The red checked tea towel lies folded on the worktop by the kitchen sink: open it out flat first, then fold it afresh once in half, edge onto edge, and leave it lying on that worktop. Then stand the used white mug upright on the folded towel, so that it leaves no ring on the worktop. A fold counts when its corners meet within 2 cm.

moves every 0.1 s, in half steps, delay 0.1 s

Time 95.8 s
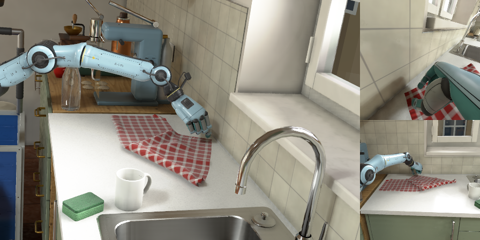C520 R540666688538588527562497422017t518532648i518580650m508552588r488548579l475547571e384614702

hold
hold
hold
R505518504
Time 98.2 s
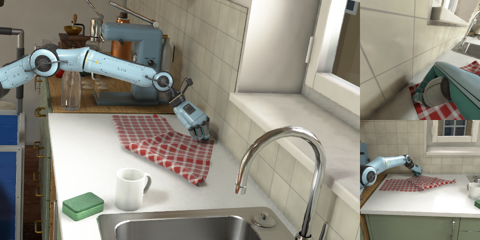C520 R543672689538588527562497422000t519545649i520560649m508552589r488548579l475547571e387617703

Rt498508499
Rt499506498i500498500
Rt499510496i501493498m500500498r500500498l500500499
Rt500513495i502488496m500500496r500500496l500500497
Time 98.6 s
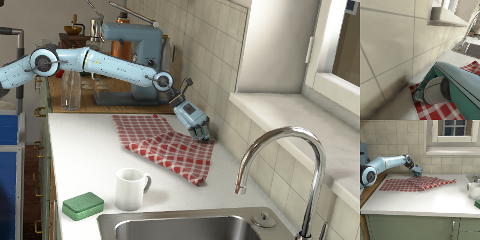C520 R543672689538588527562497422000t519548649i520562650m508552588r488548579l475547571e387617703

Rt500515495i502488496l501500497
Ri502488496m500500496r500500496l501501497
Rm500500496r500500497l501501497
Rm500500496r500500497l501501497
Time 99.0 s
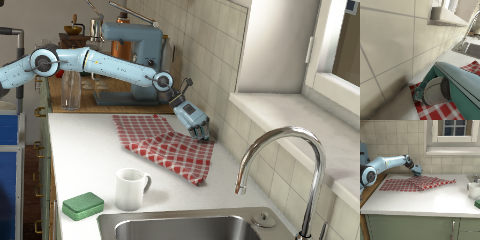C520 R543672689538588527562497422000t519548649i520561649m508552583r488548573l475547566e387617703

Rm500500496r500501497l500500497
Rm500500496r500501497l500500497
Rm500500496r500501497
Rm500500497r500501497l500501498
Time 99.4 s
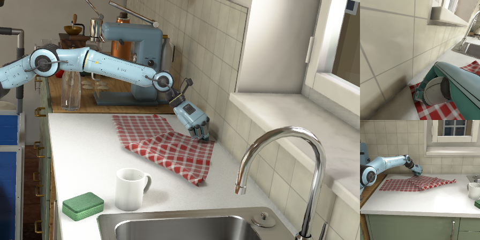C520 R543672689538588527562497422000t519548649i520561649m508552578r489548570l475548563e387617703

Rm500501498l500501498
Rm500501498r499501498
Rm500501499r499502499l500501499
hold
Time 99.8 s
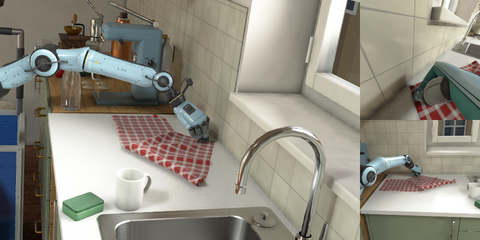C520 R543672689538588527562497422000t519548649i520561649m508553575r488549567l474549561e387617703

Rr500502499
hold
hold
hold
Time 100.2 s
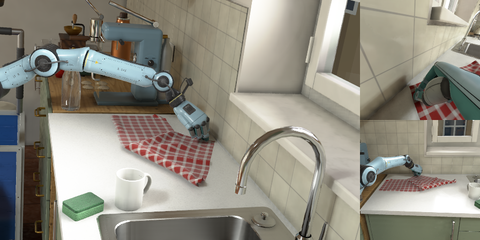C520 R543672689538588527562497422000t519548649i520561649m508554575r488551567l474550560e387617703

hold
hold
hold
hold
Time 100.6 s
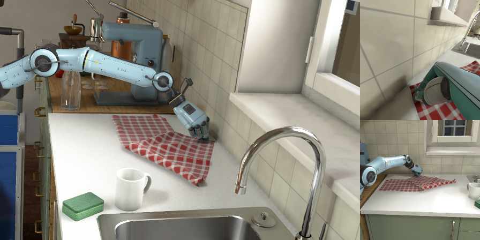C520 R543672689538588527562497422000t519548649i520561649m508554575r488552566l474550560e387617703

hold
hold
hold
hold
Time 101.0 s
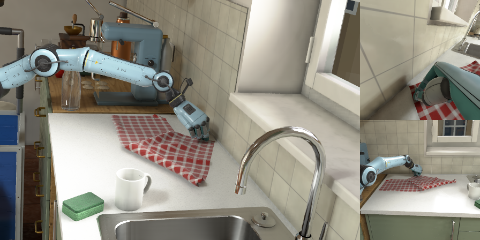C520 R543672689538588527562497422000t519548649i520561649m508554575r488552566l474550560e387617703

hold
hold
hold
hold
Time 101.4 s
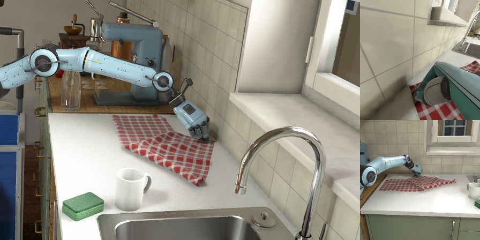C520 R543672689538588527562497422000t519548649i520561649m508554575r488552566l474550560e387617703

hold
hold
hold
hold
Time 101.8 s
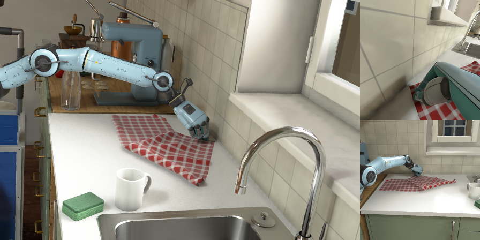C520 R543672689538588527562497422000t519548649i520561649m508554575r488552566l474550560e387617703

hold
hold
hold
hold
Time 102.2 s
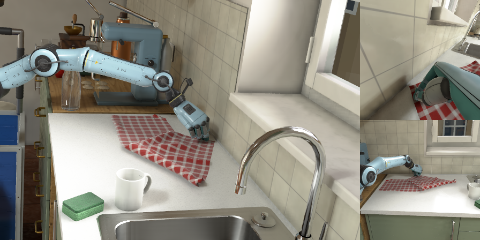C520 R543672689538588527562497422000t519548649i520561649m508554575r488552566l474550560e387617703

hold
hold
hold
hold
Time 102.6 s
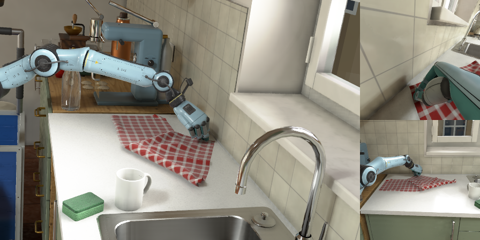C520 R543672689538588527562497422000t519548649i520561649m508554575r488552566l474550560e387617703

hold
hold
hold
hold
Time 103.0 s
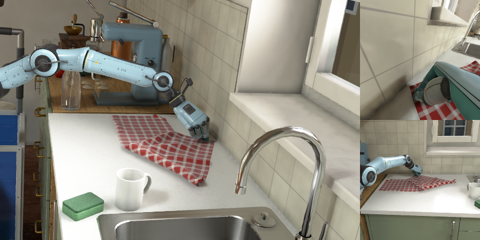C520 R543672689538588527562497422000t519548649i520561649m508554575r488552566l474550560e387617703

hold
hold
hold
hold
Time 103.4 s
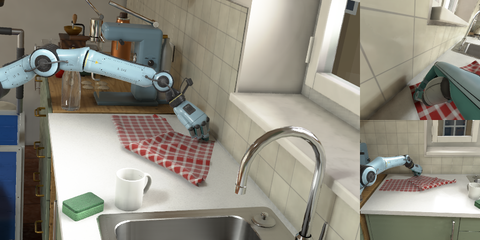C520 R543672689538588527562497422000t519548649i520561649m508554575r488552566l474550560e387617703

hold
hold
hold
R499494496499500502500
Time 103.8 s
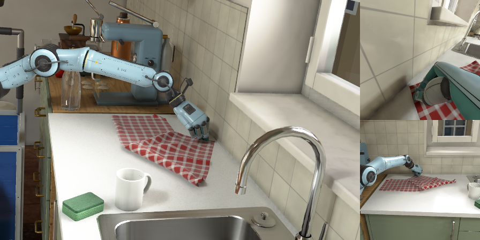C520 R543672689538588527562497422000t519548649i520561649m508554575r488552566l474550560e387617703

R503482491498500506500t499507497i501496498m500499503r500499502l501499502
R511480483498500510500t499492499i499510500m500499507r500499505l501498507
R515482478497500514500t499482500i498520501m500497510r500496508l501498506
Ri498521501m500499509r500498508l501498507
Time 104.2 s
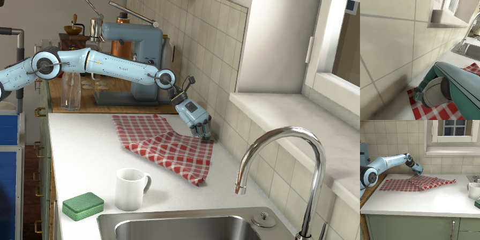C520 R544670687534590527562499422002t518541648i519569650m508552582r488549572l475547566e391622702

Rt500489500i499512500m500500506r500499506l500499505
R497498497499500502500r500500503l500500502
Rr500500502l500500501
hold
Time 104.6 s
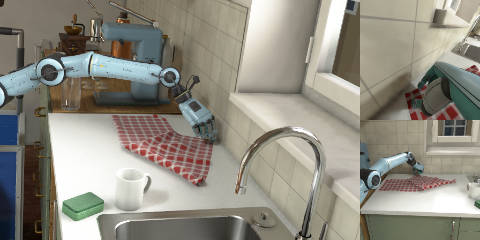C520 R545669686531591526562501422019t518530648i518581650m508552588r488548578l474547570e393625701

hold
hold
R492508505
R490516509
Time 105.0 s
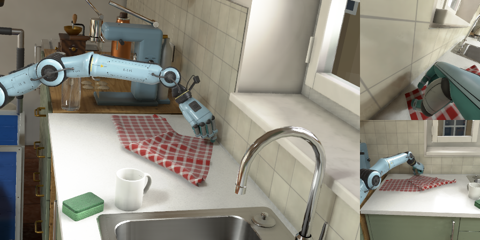C520 R545670686531591526562501422019t518530648i518581650m508552588r488548579l475546571e393625701

R491520512500502500500
R494516506
R495512502
hold
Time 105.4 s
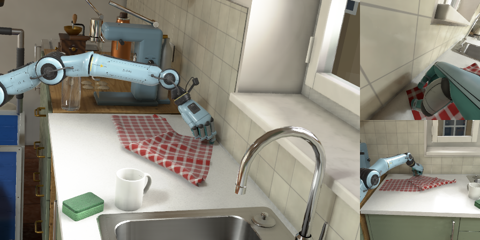C520 R544672687532591526562501421019t518530648i518581650m508552588r488548579l475546571e393624702

R496504501i500501499
hold
hold
hold
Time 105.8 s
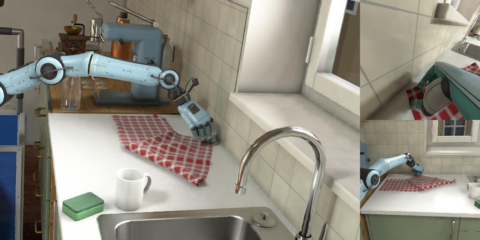C520 R544672687532591526562501421019t518530648i518581649m508552588r488548579l475546571e392624702

Rt499503500i499498500
Rt499505500i499497500
hold
Rt499505500i500496500
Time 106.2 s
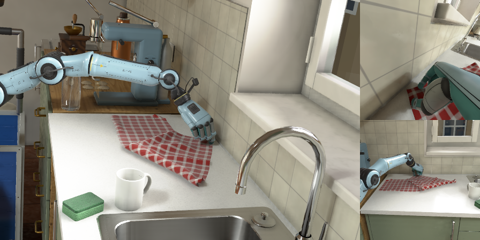C520 R544672687532591526562501421014t518534648i518580649m508552588r488548579l475546571e392624702

Rt499505500
Rt500505500i501496501
Rt500505499i501496500
Rt499505500i500495500
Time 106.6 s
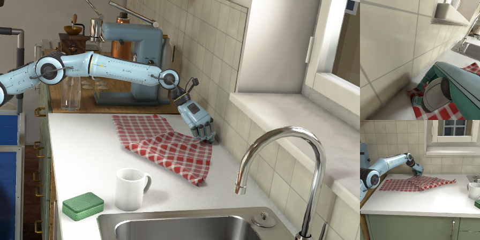C520 R544672687532591526562501421007t519539648i519575650m508552588r488548579l474546571e392624702

Rt499504500i500494500
Rt499504500
Rt500505500i501494500
Rt500505500i501494500
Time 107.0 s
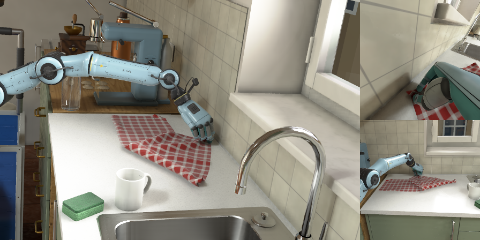C520 R544672687532591526562501421000t519543648i519569650m508552588r488548579l475546571e392624702

Rt500505500i501494500
Rt499506499i501494499
Rt499506500i501494499
Rt499507499i501493498
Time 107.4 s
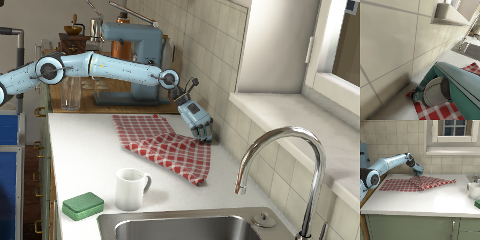C520 R544672687532591526562501421000t519546649i520565650m508552588r488548579l475546571e392624702

Rt499504499i500496499
Rt499508497i501492498r500500499
Rt500512496i502487496m500500497r500500497l501501497
Rt500515495i502485495m500500496r500500496
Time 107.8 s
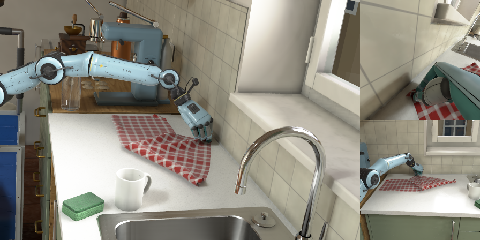C520 R544672687532591526562501421000t519547649i519564650m508552587r488548577l475547570e392624702

Rt500516495m500500496l501501497
Rm500500496r500500497l501500497
Rm500500496r500500497l500500497
Rm500500496r500500497l500500497
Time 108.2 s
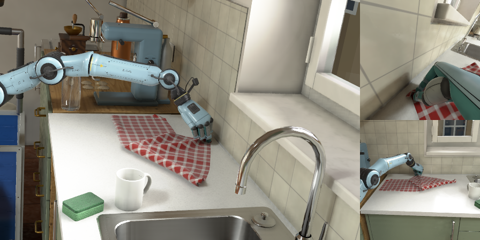C520 R544672687532591526562501421000t519547649i519564650m508552581r489548573l475547566e392624702

Rm500500496r500501497l500501497
Rm500500496r500501497l500501497
Rr499501497
Rm500501498r499501497l500501498
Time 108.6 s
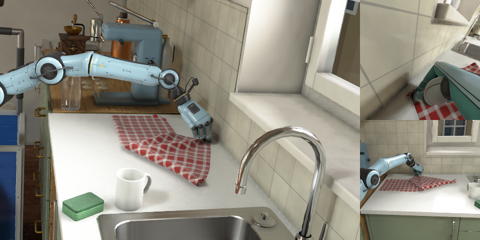C520 R544672687532591526562501421000t519547649i519564650m508552576r488549569l475548562e392624702

hold
Rm500502498r500502498l500501499
Rm500501499
hold
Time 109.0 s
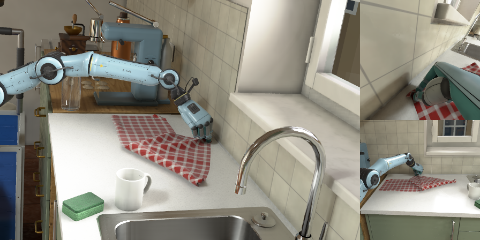C520 R544672687532591526562501421000t519547649i519564650m508554575r488551567l474550561e392624702

hold
R487480495501498496500
R476454489505498493500
R460426481509498488500
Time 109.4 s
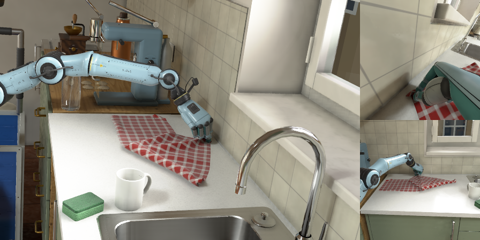C520 R543670687532591527562501422000t519547649i519564650m508554575r488551567l474550561e391622702

R449410477511498483500t500514495i502487495
R433410467516498480500
R419406460519498477500t500514495i502486495
R409406452522498474500t500515495
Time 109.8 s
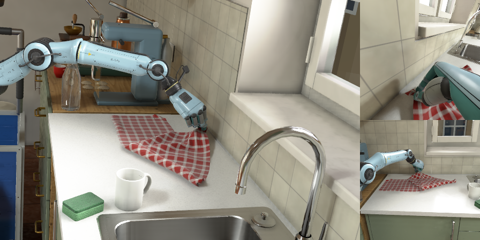C520 R535656683541585534563500422000t519548649i519565650m508554575r488551567l474550561e377607699

R404406448523498472500
R403408444523498472500
R405410440523498472500
R411414429522498476500e426452475
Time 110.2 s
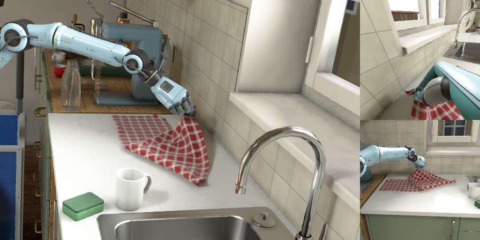C520 R522642676552574543564500423000t518548649i519565650m508554575r488551567l474550561e363596696

R417418419519498477500
R423426406518498481500
R429430398515498482500
R431432392515496482500
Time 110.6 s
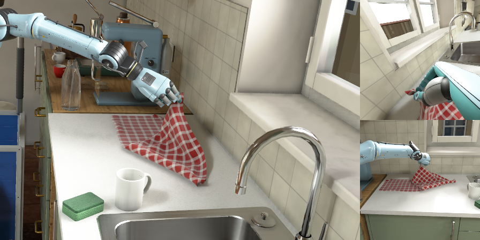C520 R509628663560562551564500424000t518548649i519565650m508554575r488551567l474550561e348588692

R433436391515496482500
R435438391515496482500
R438440396515498482500
R447450413514498486500
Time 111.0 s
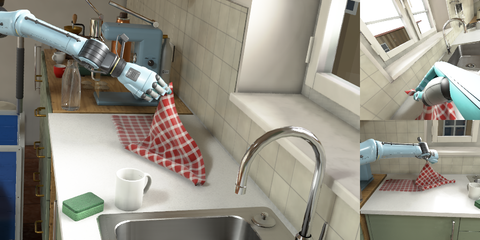C520 R498615644565550557566500425000t518548649i519565650m508554575r488551567l474550561e340586684

R457460431510498489500
R473474458
Ri503485495
hold
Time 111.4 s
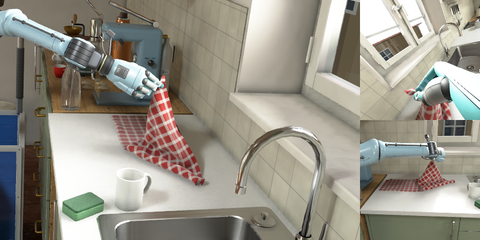C520 R493610636567544560567500425000t518548649i519565650m508554575r488551567l474550561e338586681

hold
hold
hold
hold
